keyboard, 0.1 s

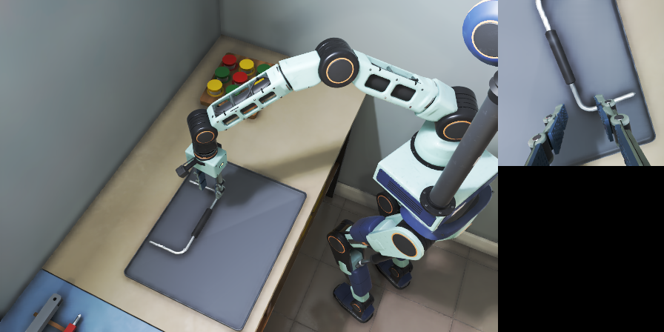R -111 1203 755, 1 100 0, -85 1 53, 46. Base. Camera 2072, 0 82 57, 100 0 0

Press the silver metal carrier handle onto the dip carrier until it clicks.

> a6 f4 s19 q2
